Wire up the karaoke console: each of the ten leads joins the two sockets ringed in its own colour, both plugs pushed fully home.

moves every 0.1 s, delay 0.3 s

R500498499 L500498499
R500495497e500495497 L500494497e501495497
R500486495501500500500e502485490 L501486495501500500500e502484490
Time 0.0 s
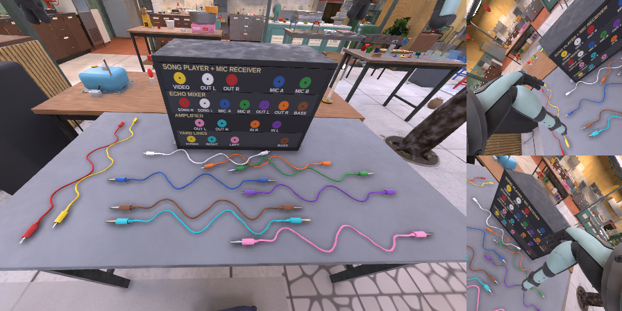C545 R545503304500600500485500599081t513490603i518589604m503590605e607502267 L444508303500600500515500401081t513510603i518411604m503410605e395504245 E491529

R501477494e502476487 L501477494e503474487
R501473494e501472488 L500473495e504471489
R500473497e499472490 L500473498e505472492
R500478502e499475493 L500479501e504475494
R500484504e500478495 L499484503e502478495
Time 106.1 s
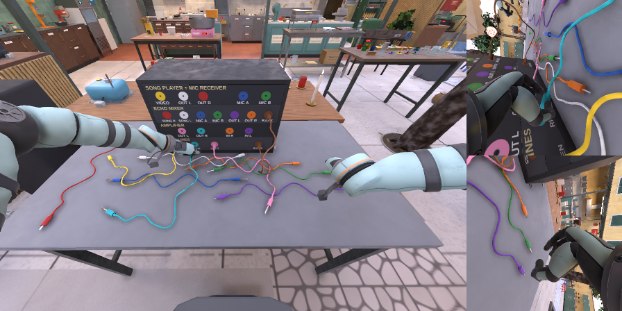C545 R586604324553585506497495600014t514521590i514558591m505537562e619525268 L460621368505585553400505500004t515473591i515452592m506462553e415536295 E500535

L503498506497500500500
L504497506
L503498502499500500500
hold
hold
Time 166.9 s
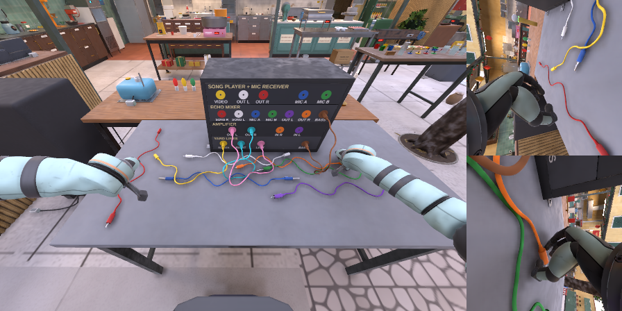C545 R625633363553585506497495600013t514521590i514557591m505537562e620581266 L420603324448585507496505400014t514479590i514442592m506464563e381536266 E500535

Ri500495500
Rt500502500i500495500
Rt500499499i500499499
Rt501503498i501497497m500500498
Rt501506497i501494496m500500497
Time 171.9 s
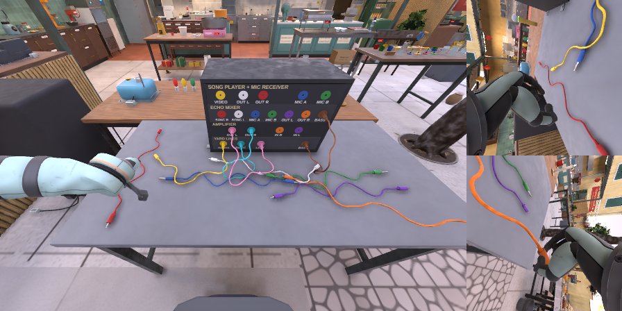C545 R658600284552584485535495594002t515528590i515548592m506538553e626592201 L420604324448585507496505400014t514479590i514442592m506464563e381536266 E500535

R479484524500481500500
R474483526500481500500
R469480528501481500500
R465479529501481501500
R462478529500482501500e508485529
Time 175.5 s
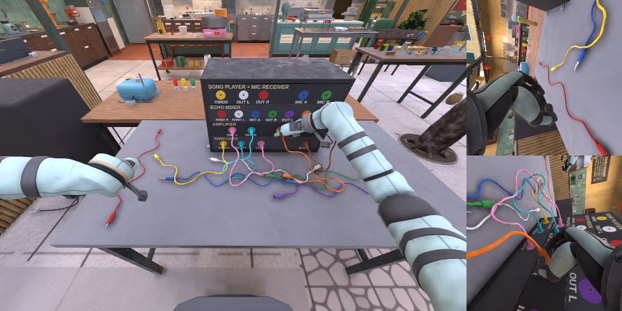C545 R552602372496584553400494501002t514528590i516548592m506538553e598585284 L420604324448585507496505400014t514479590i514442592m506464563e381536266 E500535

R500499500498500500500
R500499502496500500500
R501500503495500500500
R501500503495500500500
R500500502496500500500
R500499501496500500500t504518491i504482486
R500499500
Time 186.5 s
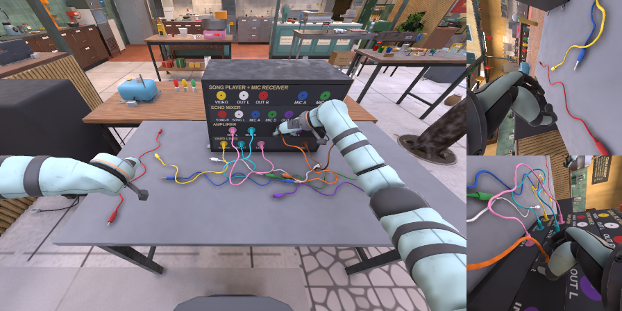C545 R552603377496584554400495500000t516531588i517545589m505537553e594584290 L420604325448585507496506400014t514479590i514442592m506464563e382536268 E500535

hold
R502502509
R501501510
R502500510
R503499510
R504500511
R504501511
R504502512
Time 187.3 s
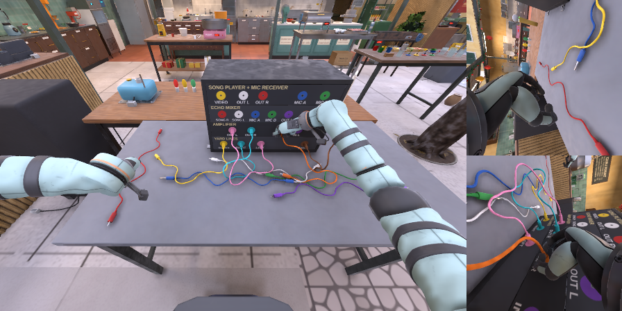C545 R552603378496584554400495500000t517531588i517545589m505537553e594584290 L420603325448585507496506400014t514479590i514442592m506464563e382536268 E500535

R503503512
R503502512
R503501513
Rt500511496
Ri501488495
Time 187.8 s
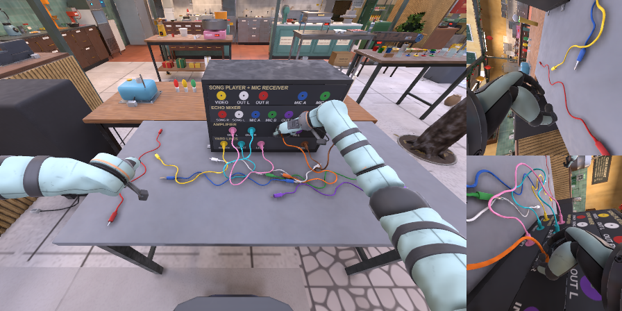C545 R553603378496584554400495500000t517531588i517545589m505537553e594584290 L420603325448585507496506400014t514479590i514442592m506464563e382536269 E500535

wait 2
R502499504t500509497i501490496
R501497497t499502500i500499500m500500504
R501498497t498493502i498510501m500499508
R500498497t498490502i498513501m500500507
R500497497t498489502i498514502m500500505
Rt499493501i498508501
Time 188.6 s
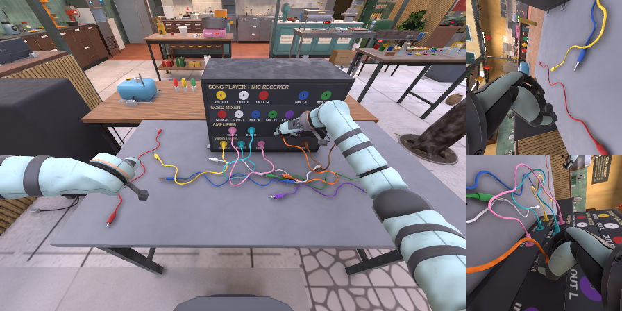C545 R552602375496584554400495501000t516531589i516545590m505537555e595584286 L420604325448585506496505400014t514479590i514442592m506464563e382536266 E500535

Rt500498500i500502500m500500502
hold
Ri500499500
R501498498
hold
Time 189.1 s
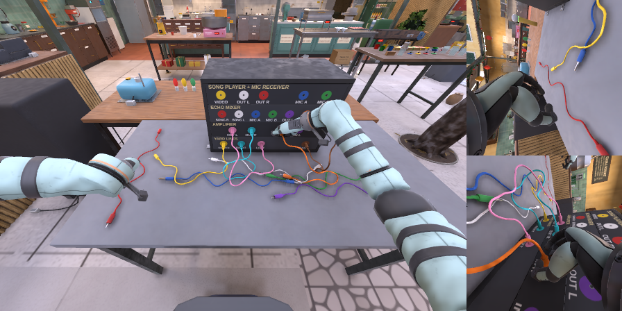C545 R552602374496584553400495501014t514521591i514558591m505537562e596584286 L420604324448585507496505400014t514479590i514442592m506464563e381536266 E500535

hold
hold
R501489492 L492494497
R501479484500501500500 L482489495
R501477474500505500500 L473485493
R500481465500510500500 L469483492
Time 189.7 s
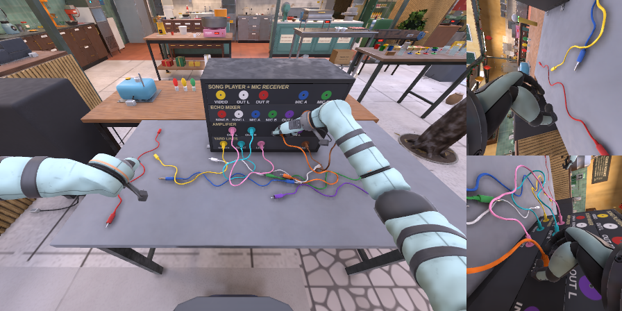C545 R553601374496585553400495501014t514521591i514558592m505537562e596584286 L420603324448585507496505400014t514479590i514442592m506464563e381536265 E500535

R500487460500514500500 L474485492
R502492459499516501500 L481489495
R506497466499517501500 L490494498
R510501474500518501500
R513503481500518500500e511505485
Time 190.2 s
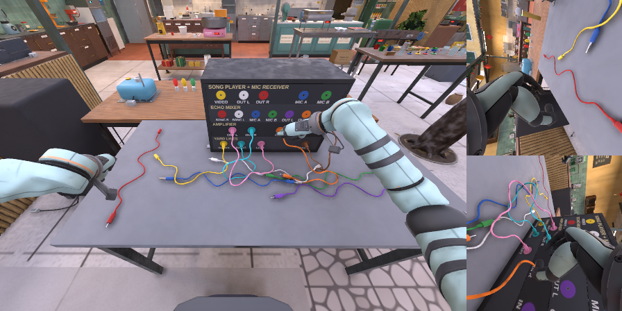C545 R553592357506584554402495518014t514521591i514558592m505537562e608584277 L406597321448585507496505400014t514479590i514442592m506464563e375533250 E500535

R514504484500517500500 L501498499
R515504486500517500500
R516504486500518500500
R516504486500518500500
R516505487499518500500
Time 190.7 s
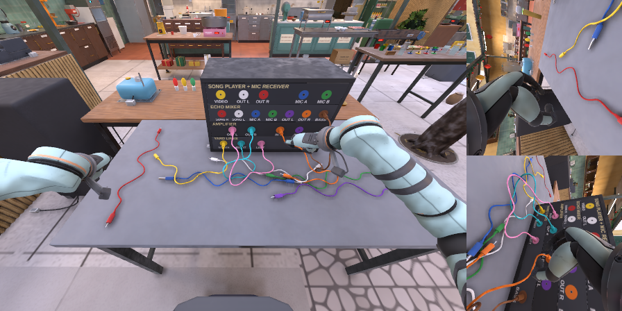C545 R560594345522584549413494549014t514521591i514558592m505537562e617585266 L404595321448585507496505400014t514479590i514442592m506464563e374532247 E500535

R516505487499518500500
R516504487500517500500
R515504487500517500500
R515505486500518500500
R516505487500518500500
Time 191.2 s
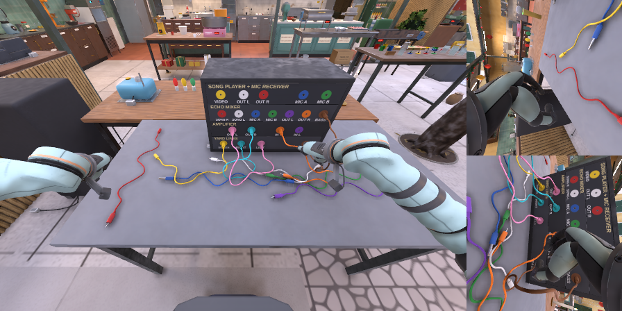C545 R569597338537585538435494576014t514521591i514558592m505537562e621586261 L404596321448585507496505400014t514479590i514442592m506464563e374532247 E500535

R517504487500518500500
R516504487500518499500
R516504487499518499500
R516505487499518500500e497508498
R516504487500517500500
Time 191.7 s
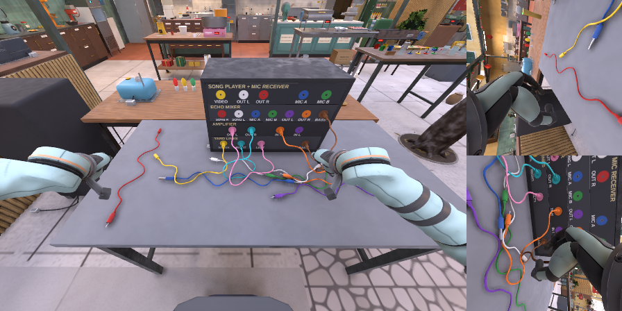C545 R578600330548585524464494593014t514521591i514558592m505537562e623587257 L404595321448585507496505400014t514479590i514442592m506464563e374532247 E500535

R513503489500514500500
R510503492500511500500
R506501495500506500500
R502499498500502499500
hold
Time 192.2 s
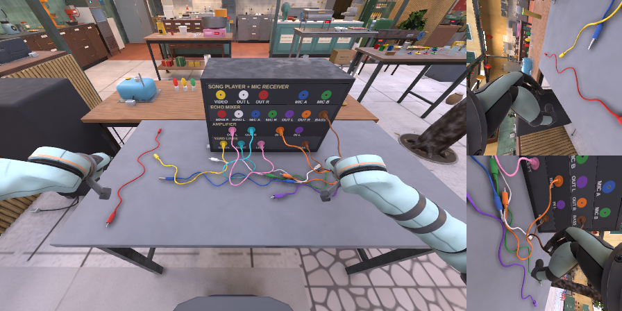C545 R586603324552585508493494600014t514521591i514558592m505537562e622590256 L404596321448585507496505400014t514479590i514442592m506464563e374532247 E500535

hold
hold
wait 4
B500497500
B502489500
R501499499 B504477499
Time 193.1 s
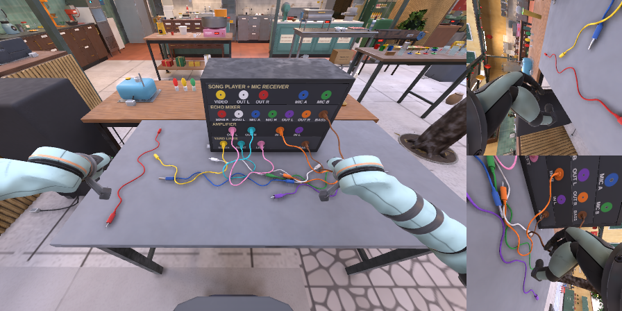C545 R587604323553584506497495600014t514521591i514558592m505537562e622590256 L404596321448585507496505400014t514479590i514442592m506464563e374532247 E500535

B507465499
B508454499
B510446499
B511441498
B511439498
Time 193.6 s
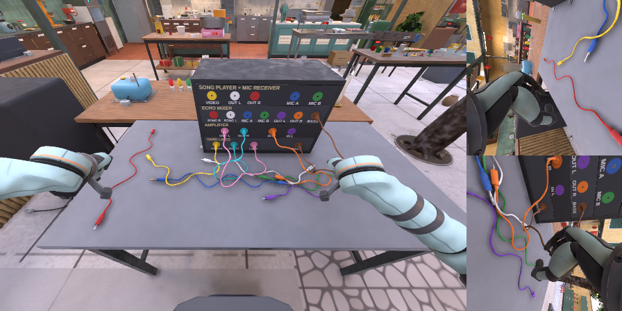C545 R588603323554584506497495600014t514521591i514558592m505537562e621590255 L405596321448585507496505400014t514479590i514442592m506464563e374532248 E500535

B510439499
B510442499
B509448498
B508455498
B507465499
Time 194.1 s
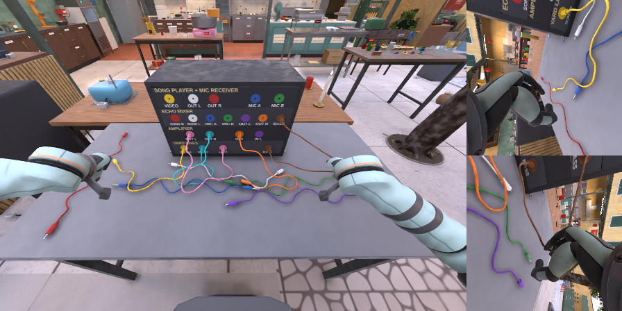C545 R587603323553584506497495600014t514521591i514558592m505537563e618590255 L404596321448585507496505400014t514479590i514442592m506464563e371532247 E500535

B505476500
B502488500
hold
hold
hold
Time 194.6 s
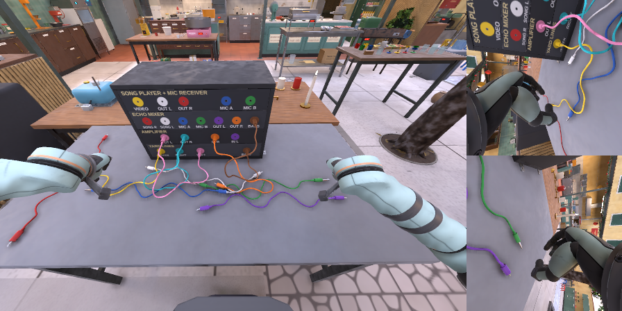C545 R586604323553585506497495600014t514521591i514558592m505537562e619591255 L403595320447585506496505400014t514479590i514442592m506464563e372532247 E500535

hold
hold
hold
hold
hold
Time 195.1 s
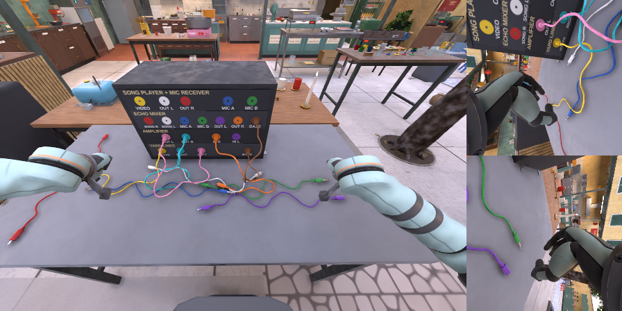C545 R587603323553584506497495600014t514521591i514558592m505537562e622591256 L404596321448585507496505400014t514479590i514442592m506464563e374532248 E500535

hold
hold
hold
hold
L515501497500498500500
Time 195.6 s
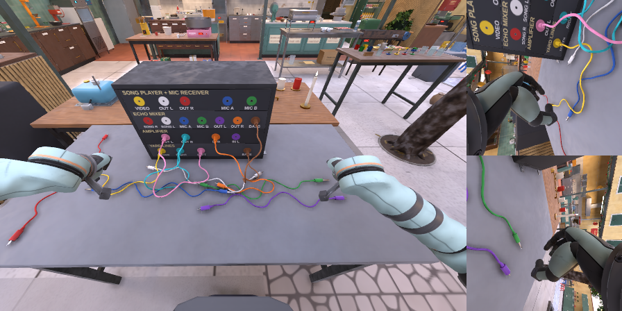C545 R587603323553584506497495600014t514521591i514558592m505537562e622591256 L404596321448585507496505400014t514479590i514442592m506464563e374532247 E500535

L530504496500496500500
L541505495500495500500
L548506494500494500500
L551507494500494500500e535503556
L552507494500494500500
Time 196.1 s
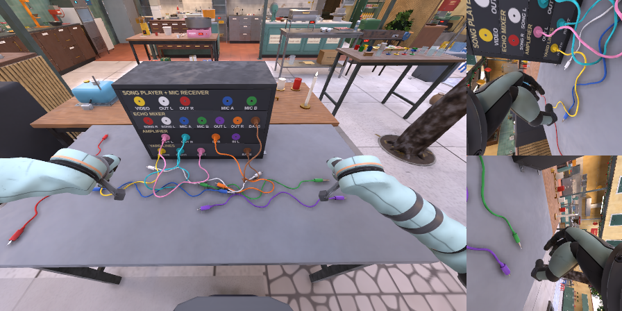C545 R587603323553584506497495600014t514521591i514558592m505537562e622591256 L413597320448585504500505400014t514479590i514442592m506464563e376533254 E500535

L551506493500493500500
L550507492500493500500
L551507493500493500500
L551507494500494500500
L550510493500494500500
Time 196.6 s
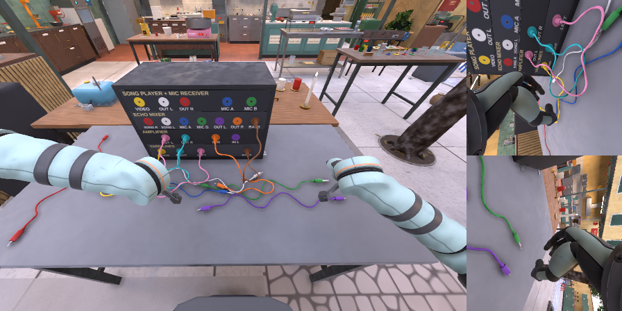C545 R587604323553584506497495600014t514521591i514558592m505537562e621591256 L441602316447585498512505401014t514479590i514442592m506464563e396534283 E500535

L547515493500495499500
L542524494500497499500
L535532494500498499500e543528511
L526531495e529531508
L518524497
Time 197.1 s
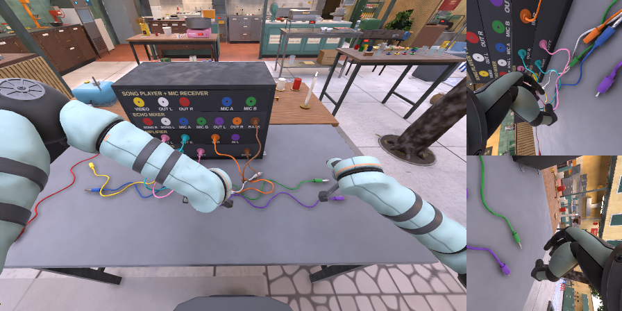C545 R587604323553584506497495600014t514521591i514558592m505537562e621591255 L467609313447584493522505403014t514479590i514442592m506464563e430532299 E500535

L509513498
hold
L499499498
hold
L499501499
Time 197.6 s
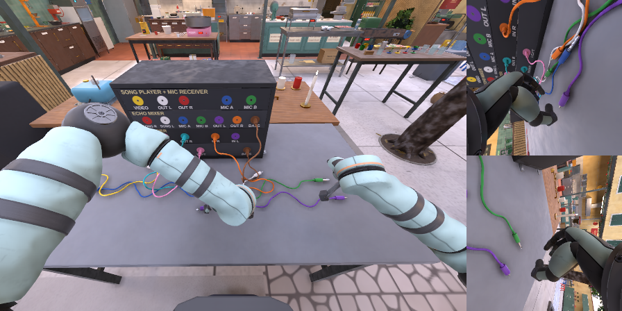C545 R587603323553584506497495600014t514521591i514558592m505537562e621590255 L478621311447584492524505403014t514479590i514442592m506464563e447542302 E500535

L498510500500501500500
L497520499500502500500
L498522499
L499518499e498521500
L499510499
